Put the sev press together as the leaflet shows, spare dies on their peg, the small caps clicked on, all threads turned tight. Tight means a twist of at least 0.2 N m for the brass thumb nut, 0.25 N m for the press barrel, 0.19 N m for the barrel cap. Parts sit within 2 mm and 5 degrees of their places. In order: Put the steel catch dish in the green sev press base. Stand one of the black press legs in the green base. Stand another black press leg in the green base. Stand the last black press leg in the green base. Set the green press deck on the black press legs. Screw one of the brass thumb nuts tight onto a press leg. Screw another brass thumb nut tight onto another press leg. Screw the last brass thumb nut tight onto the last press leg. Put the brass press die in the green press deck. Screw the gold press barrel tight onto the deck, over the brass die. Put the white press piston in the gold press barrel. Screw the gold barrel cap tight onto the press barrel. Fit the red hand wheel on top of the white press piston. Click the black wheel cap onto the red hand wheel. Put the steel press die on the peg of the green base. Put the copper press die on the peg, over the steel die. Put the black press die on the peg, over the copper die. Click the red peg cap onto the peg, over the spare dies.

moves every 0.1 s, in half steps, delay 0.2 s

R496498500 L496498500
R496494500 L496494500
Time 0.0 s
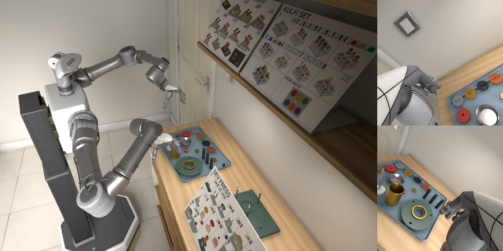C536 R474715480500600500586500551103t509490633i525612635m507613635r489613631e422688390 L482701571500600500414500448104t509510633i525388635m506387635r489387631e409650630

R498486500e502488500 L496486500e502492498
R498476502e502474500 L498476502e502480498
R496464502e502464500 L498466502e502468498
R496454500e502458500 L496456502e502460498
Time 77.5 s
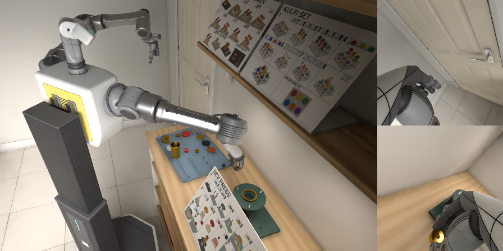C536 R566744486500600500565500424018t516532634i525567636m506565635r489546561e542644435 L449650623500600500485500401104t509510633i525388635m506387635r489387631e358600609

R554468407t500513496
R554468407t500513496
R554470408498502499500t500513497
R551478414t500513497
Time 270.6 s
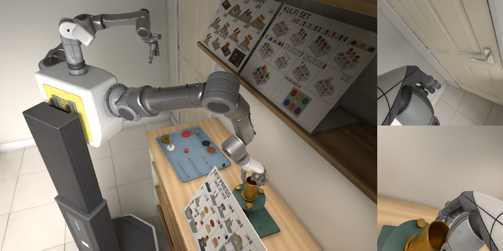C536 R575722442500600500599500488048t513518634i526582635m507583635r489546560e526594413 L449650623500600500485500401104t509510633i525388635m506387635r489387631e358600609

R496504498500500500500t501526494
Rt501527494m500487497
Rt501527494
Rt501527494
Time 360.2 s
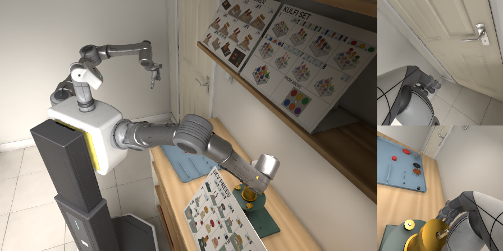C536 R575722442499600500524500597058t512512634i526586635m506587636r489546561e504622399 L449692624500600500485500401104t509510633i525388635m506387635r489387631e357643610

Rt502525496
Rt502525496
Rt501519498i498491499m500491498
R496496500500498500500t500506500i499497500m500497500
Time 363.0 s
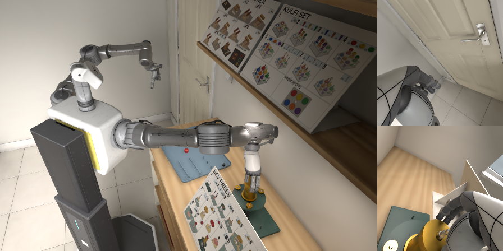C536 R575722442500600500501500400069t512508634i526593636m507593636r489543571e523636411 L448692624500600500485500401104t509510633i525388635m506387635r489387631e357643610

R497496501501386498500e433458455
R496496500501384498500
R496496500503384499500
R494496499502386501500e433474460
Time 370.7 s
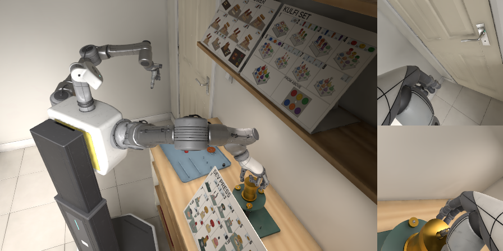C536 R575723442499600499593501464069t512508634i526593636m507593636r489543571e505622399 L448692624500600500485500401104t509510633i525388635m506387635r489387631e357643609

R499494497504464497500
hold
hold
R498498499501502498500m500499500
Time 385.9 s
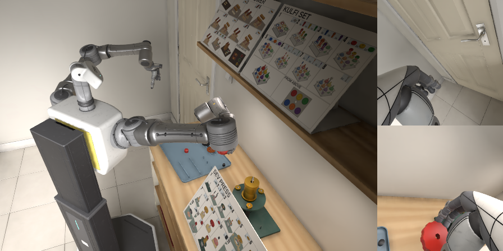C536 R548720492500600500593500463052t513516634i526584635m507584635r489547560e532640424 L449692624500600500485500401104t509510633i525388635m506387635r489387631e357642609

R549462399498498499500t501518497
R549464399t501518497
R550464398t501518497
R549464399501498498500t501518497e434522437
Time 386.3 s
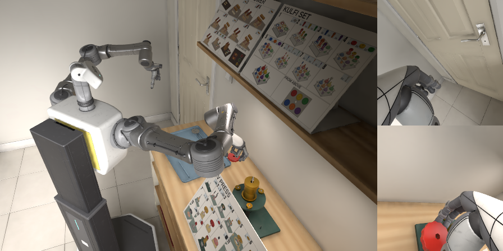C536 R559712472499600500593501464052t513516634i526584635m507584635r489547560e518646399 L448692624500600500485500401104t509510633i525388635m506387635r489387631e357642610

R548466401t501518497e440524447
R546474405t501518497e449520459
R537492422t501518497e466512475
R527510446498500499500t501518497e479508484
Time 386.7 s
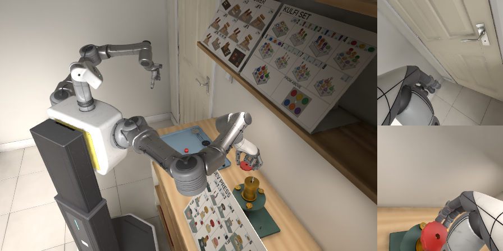C536 R570706451499600501594501465052t513516634i526584635m507584635r489547560e504651385 L448692624500600500485500401104t509510633i525388635m506387635r489387631e357643610

R511512474t501518497
Rt501518497
R496498498t501518497
Rt501518497
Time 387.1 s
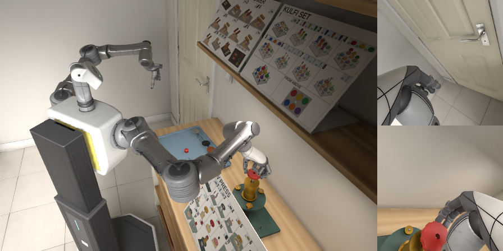C536 R575707442499600500594501465052t513516634i526584635m507584635r489547560e498653380 L449692624500600500485500401104t509510633i525388635m506387635r489387631e357643609

Rt501518497
R496502498t501518497
R496508498t501518497
R496512500t501518497
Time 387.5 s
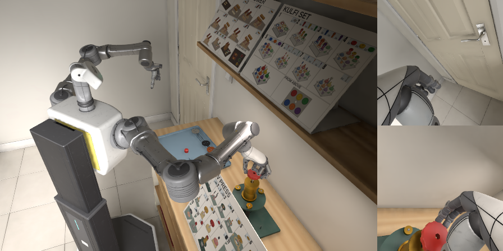C536 R575707442500600500594500465052t513516634i526584635m507584635r489547560e498653380 L448692624500600500485500401104t509510633i525388635m506387635r489387631e357643609

R496514500t500518497
R496514500t500518497
R496514498t500518497
Rt500518497
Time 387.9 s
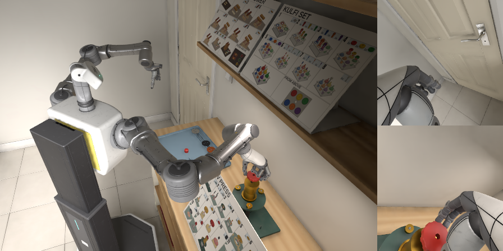C536 R575711442500600500594500465052t513516634i526584635m507584635r489547560e498653380 L449692624500600500485500401104t509510633i525388635m506387635r489387631e357643609

Rt500518497
Rt500518497
R497498501t500518497
Rt500518497
R497500501t500518497
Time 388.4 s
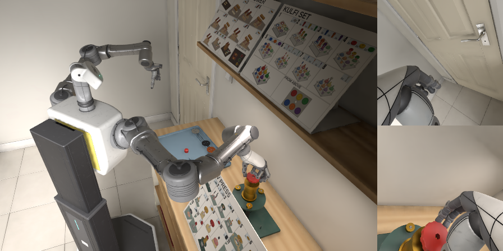C536 R575712441500600500594500465052t513516634i526584635m507584635r489547560e498653380 L449692624500600500485500401104t509510633i525388635m506387635r489387631e357643609

R496504498500502500500t500518497
R496502498500516500500t500518497e518500512
R496500498500532500500t500518497
R498498499500546500500t500518497
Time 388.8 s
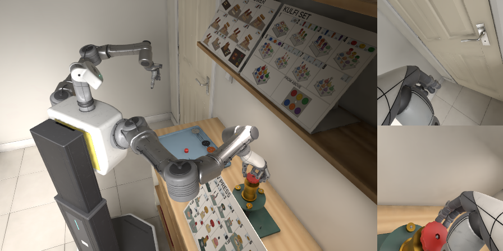C536 R575713442499600500593500464052t513516634i526584635m507584635r489547560e498653381 L448692624500600500485500401104t509510633i525388635m506387635r489387631e357643609

R497498501500554500500t500518497e548486537
R496498500500558500500t500518497
R496498500498558499500t500518497
R496498498497558501500t500518497
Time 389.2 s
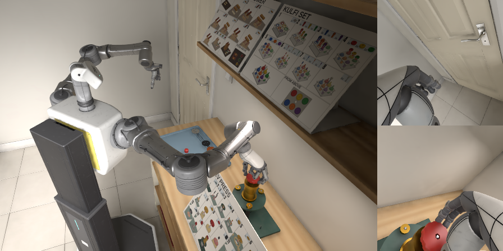C536 R575713442500600501576501435052t513516634i526584635m507584635r489547560e505651385 L449692624500600500485500401104t509510633i525388635m506387635r489387631e357643609

R496498498499558502500t500518497e547488548
R498498499499558502500t500518497
R498498499500556500500t500518497
R496498500498550499500t500518498
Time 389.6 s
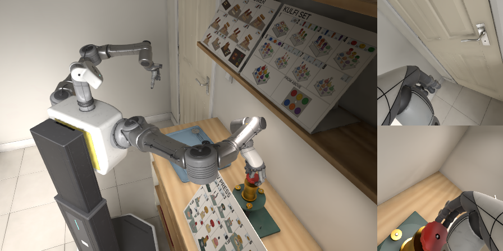C536 R575713442500600501543501410052t513516634i526584635m507584635r489547560e513648393 L449693624500600500485500401104t509510633i525388635m506387635r489387631e357643610

R496498500500540500500t500518498
R496500498499512502500t500519497
R498500499499488502500t501519497
R496500498500484500500t501519497
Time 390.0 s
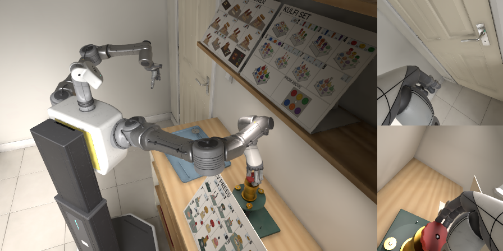C536 R575713442500600501512501401052t513516634i526584635m507584635r489547560e519646400 L449692624500600500485500401104t509510633i525388635m506387635r489387631e357643609

Rt500519497
Rt500519497
Rt501519497
Rt500519497
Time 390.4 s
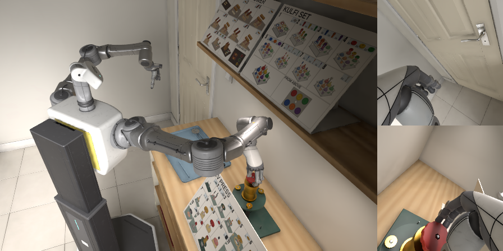C536 R575714442500600501520501402052t513516634i526584635m507584635r489547560e518646399 L448692624500600500485500401104t509510633i525388635m506387635r489387631e357643609

Rt500519497
Rt501519497
R496496500t501519497
Rt501519497
Rt501519497
Rt501519497
Rt501519497
R496498500500494500500t501519497e501508498
R496502500500482500500t501519497
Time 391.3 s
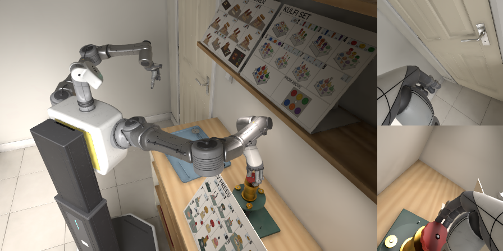C536 R574714442500600500520501402052t513516634i526584635m507584635r489547560e518646399 L449692624500600500485500401104t509510633i525388635m506387635r489387631e357643609

R496506498500478500500t501519497
R496506498500482500500t500518497
R496504498500490500500t501519497
Rt501519497
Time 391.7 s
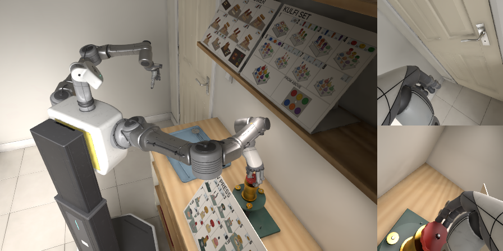C536 R574715442499600500531500405052t513516634i526584635m507584635r489547560e517647398 L449692624500600500485500401104t509510633i525388635m506387635r489387631e357643609

Rt501519497
Rt501519497
Rt501518497
Rt500509499i499495499m500496499
Rt500501500i500500501m500499500
Rt500499500i500501500m500501500
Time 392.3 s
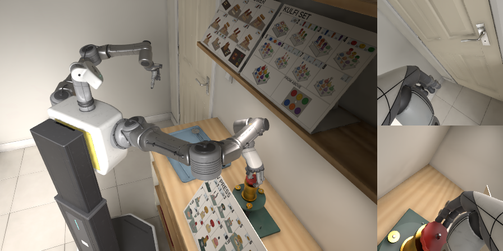C536 R574716442499600500533500406052t513516634i526584635m507584635r489547560e517647397 L449692624500600500485500401104t509510633i525388635m506387635r489387631e357643609

Ri500501500
Rm500501500
Rt500499500i500501500m500501500
Rt499496500i500504500m500504500
hold
Rt500498500r500499503
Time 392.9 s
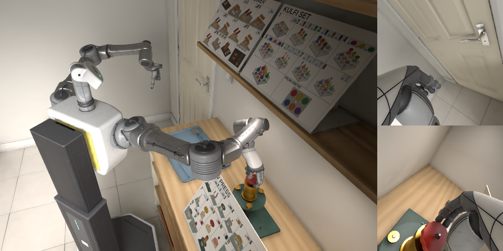C536 R574716442499600500533500406056t513514634i526586635m507586635r489547560e517647397 L449692624500600500485500401104t509510633i525388635m506387635r489387631e357643609

Rr500499505
R497494501t500501500r500499506
R497492501t500501500r500499506
R496486500r500498505
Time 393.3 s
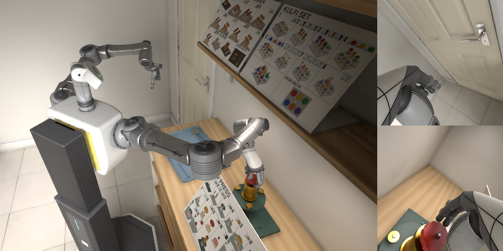C536 R574716442499600500533500406062t512511634i526590635m507589635r489546563e517647397 L449692624500600500485500401104t509510633i525388635m506387635r489387631e357643609

R496480498r500498504
R496480498
hold
R496494498r500500501
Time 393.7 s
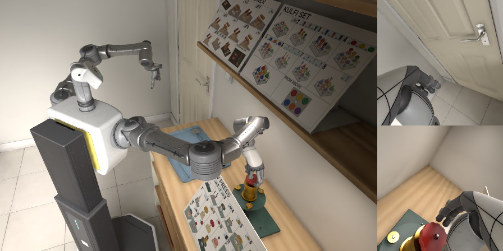C536 R574713442499600500533500406062t512511634i526590635m507589635r489544570e516647397 L449692624500600500485500401104t509510633i525388635m506387635r489387631e357643609

hold
hold
R496494498
R498490499
R497490501
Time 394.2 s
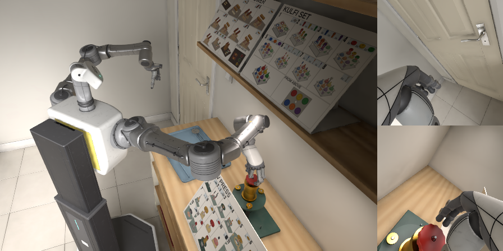C536 R574712442499600500533500406062t512511634i526590635m507589635r489544571e516647397 L449692624500600500485500401104t509510633i525388635m506387635r489387631e357643609

hold
hold
hold
Ri499501500
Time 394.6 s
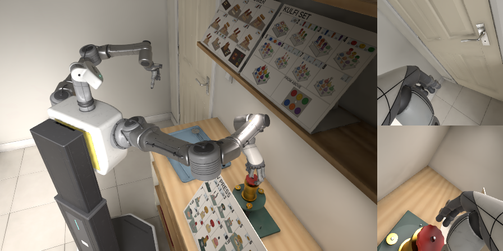C536 R574711442499600500533500406062t512511634i526590635m507589635r489544571e516647397 L449692624500600500485500401104t509510633i525388635m506387635r489387631e357643609

Rt499495501i497507501m499489497
Rt498487501i495514501m499468479
Rt497482499i494519499m499461458
Rt497484498i493513498m500472455
Ri498508498m501490472
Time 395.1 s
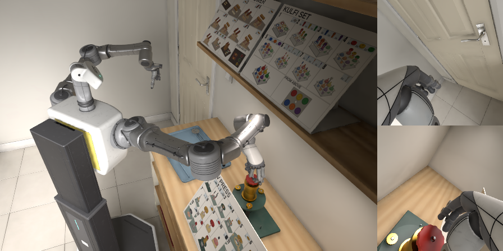C536 R574711442499600500533500406064t511502635i522601637m506565622r489544571e516647397 L449692624500600500485500401104t509510633i525388635m506387635r489387631e357643609

Ri497503499m501497489
Rm501500494
Ri499500500m500500495
R496494498t501503501i500498501
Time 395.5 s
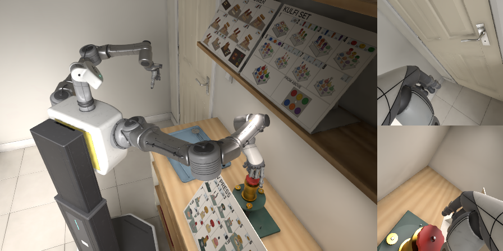C536 R574711442499600500533500406074t509490633i517613634m506547585r489544571e516647397 L449692624500600500485500401104t509510633i525388635m506387635r489387631e357643609

R494478506501494498500t501507501i500495501e499490502
R492462519501486498500t502510501i500492501e501482507
R483470550500468500500t502511500i500491500
R475494580500450500500t502509500i500490500
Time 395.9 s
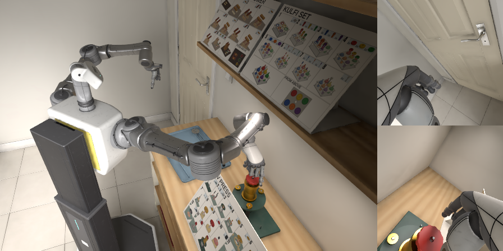C536 R574708443500600501536501407066t509495634i516608635m506547580r489544571e516646396 L449692624500600500485500401104t509510633i525388635m506387635r489387631e357643609

R471520596500438500500t502509500i500490500
R473538597500436500500t502509500i500490500
R473548592500438500500t502511500i500490500
R472552591502440501500t502510500i500490500
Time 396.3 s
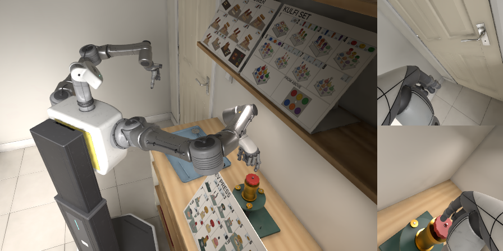C536 R570709459500600500566500425048t511507634i516595635m506547580r489544571e518644399 L448692624500600500485500401104t509510633i525388635m506387635r489387631e357643609

R472552591503440499500t502510500i500489500
R472552591503440499500t502508500i500489500
R472552591503440499500t501507500i500489500
R472554591502440501500t501507500i500490500
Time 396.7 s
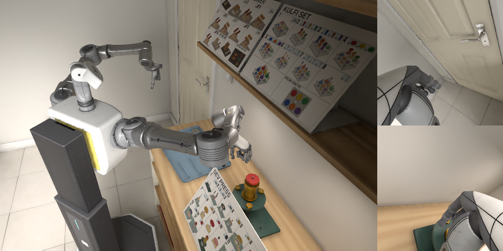C536 R565720478500600499591500459029t513519634i516582635m506547580r489544571e523642406 L449692624500600500485500401104t509510633i525388635m506387635r489387631e357642609

R473558590502440501500t501508500i499495500
R474560586503442499500t500499500i500499500
R476564583503446499500t500505499i501493499m500500499r500500499
R477572576503448499500t500501500i500498500m500501500r500499500e534508572
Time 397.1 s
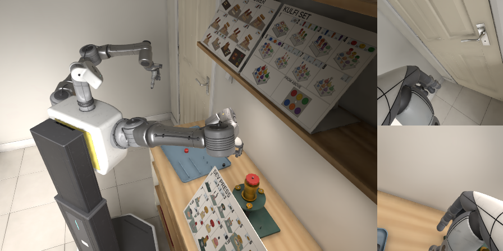C536 R560732497500600498600500501015t515528634i516572636m506547580r489544571e530642417 L449692624500600500485500401104t509510633i525388635m506387635r489387631e357642609

R479580564504456502500t500501500m500500501e532512576
R483582552503464499500t500507499i500494499m500500499r500500499
R488576532503478499500t500501500i499500500m500500501r500501500
R493560517503488499500t500504499i500496499m500500499
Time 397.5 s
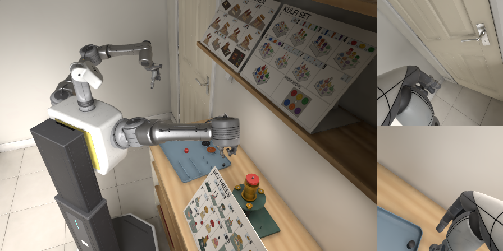C536 R556747512500600499594501534013t515529634i517570635m507547580r489543571e536644431 L449692624500600500485500401104t509510633i525388635m506387635r489387631e357642609

R497534505t500498501i500504501m500500501r500500501
hold
hold
Ri499501500
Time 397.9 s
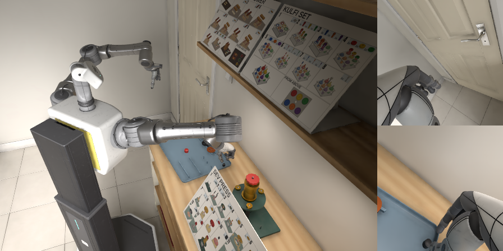C536 R555758515500600500591500542009t515532634i517568635m507547580r489544571e540648441 L449692624500600500485500401104t509510633i525388635m506387635r489387631e357642609

hold
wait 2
R500498500
hold
R498498499
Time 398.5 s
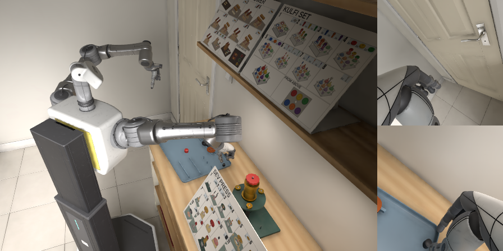C536 R555758515500600500591500541011t515531634i516570636m507547580r489543571e540648441 L449692624500600500485500401104t509510633i525388635m506387635r489387631e357642609

hold
hold
R494518499
R494536499
R496540500
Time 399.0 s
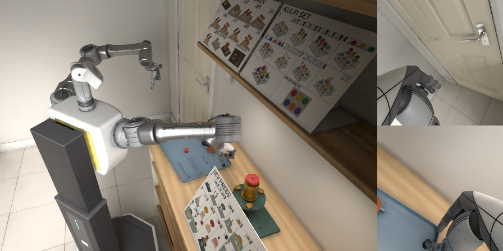C536 R555758515500600500591500541011t515531634i516570636m507547580r489543571e540648441 L449692624500600500485500401104t509510633i525388635m506387635r489387631e357642609

R496530500
R496516498
R496504498
hold
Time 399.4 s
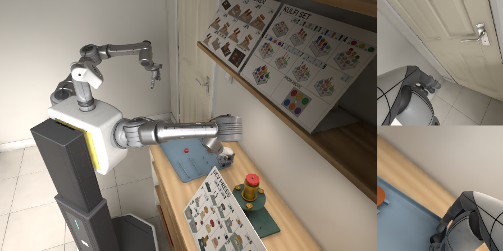C536 R555766516500600500591500541011t515531634i516570636m507547580r489543571e542652445 L449692624500600500485500401104t509510633i525388635m506387635r489387631e357642609

hold
Rt500503500i500497500
Rt501506500i501494500
hold
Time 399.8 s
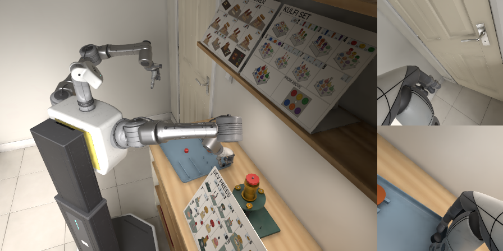C536 R555767515500600500591500541011t515531634i516570636m507547580r489543571e542652446 L448692624500600500485500401104t509510633i525388635m506387635r489387631e357642609

Rt501505500i501494500
Rt500502499i500498499
Rt501511496i502488496m500500498r500500498
Rt502522492i503478491m500500496r500500497
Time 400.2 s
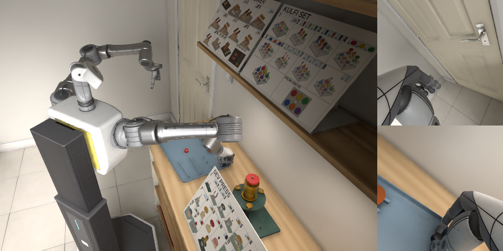C536 R555767515500600500591500541004t516535635i517565636m507547580r489543571e542652446 L449692624500600500485500401104t509510633i525388635m506387635r489387631e357642609

Rt503528489i505473488r500500497
R498494499t503527489m500500497r500500497
R497472496t503528489m500500497r500500497
R499446493500502500500t503527489i505474488m500500497r500500497
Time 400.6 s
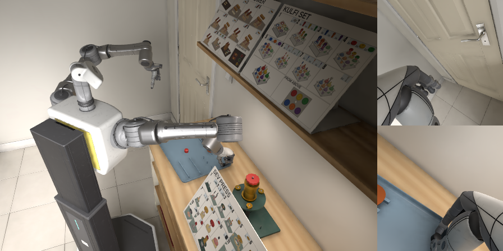C536 R555767515500600500591500541002t516537634i517563635m507547577r489544568e542652446 L449692624500600500485500401104t509510633i525388635m506387635r489387631e357642609

R503424477500510500500t503527489m500500497r500500497
R507412456500518500500t503527489m500500497r500501497
R513412437500526500500t503527489m500500497r500501497
R517418425500532500500t503527489m500500497r500501497
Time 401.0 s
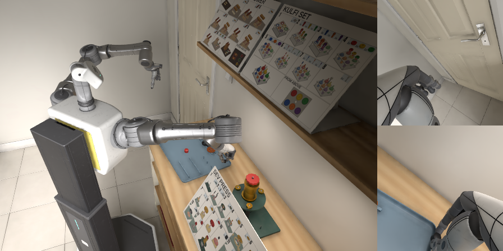C536 R556755512500600500593500537001t516537634i517563635m507547573r489544565e540648439 L449692624500600500485500401104t509510633i525388635m506387635r489387631e357642609

R521426418499534502500t503527489m500500497r500501498
R524432413499536502500t503527489m500500497r500501498
R523436410499538502500t503527489m500501498r500502499
R522436408498540499500t503527489m500501498e455502428
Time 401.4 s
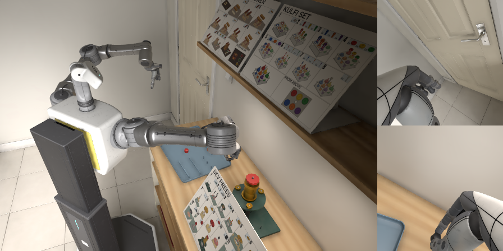C536 R560739497500600500599500516002t516537634i517563635m507548570r489545561e531643420 L448692624500600500485500401104t509510633i525388635m506387635r489387631e357642609

R522436408498540499500t503527489e454508433
R522438408498540499500t503527489
R523438406498540499500t503527489
R522436408497538501500t503527489
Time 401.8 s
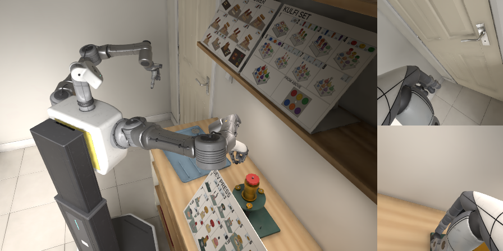C536 R565726478500600501599500488002t516537634i517563635m507549568r489547560e521643403 L448692624500600500485500401104t509510633i525388635m506387635r489387631e357642609

R524436408499538502500t503527489
R524436408500540500500t503527489e464508465
R524440408498540499500t503527489e471508473
R522448412498536499500t503527489e476504481
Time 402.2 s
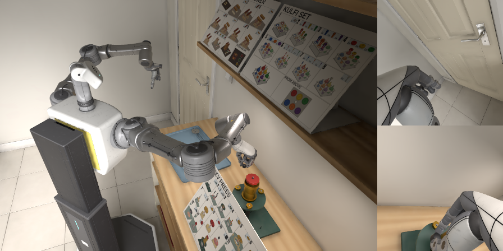C536 R570714460499600501593501462002t516537634i517563635m507549567r489547560e511644392 L448692624500600500485500401104t509510633i525388635m506387635r489387631e357642610

R517474430498530499500t503527489e484500487
R510496451498522499500t503527489
R504504475t503527489
Rt503527489
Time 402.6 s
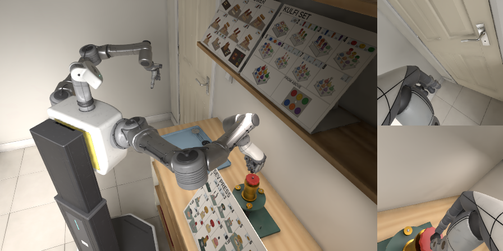C536 R574706444500600501581501442002t516537634i517563635m507549567r489547560e504646386 L448692624500600500485500401104t509510633i525388635m506387635r489387631e357642610

Rt503527489
R496498498t503527489
Rt503527489
R497502496t503527489
R496506498t503527489
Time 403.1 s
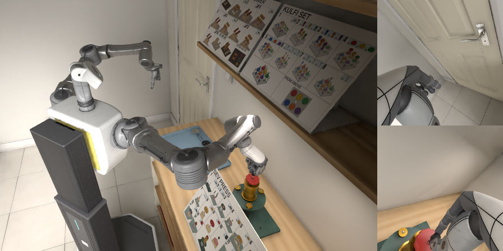C536 R575707442500600500580500439002t516537634i517563635m507549567r489547560e504646386 L449692624500600500485500401104t509510633i525388635m506387635r489387631e357643610

R496510498t503527489
R498510499t503527489
R498510499t503527489
R496508498t503527489
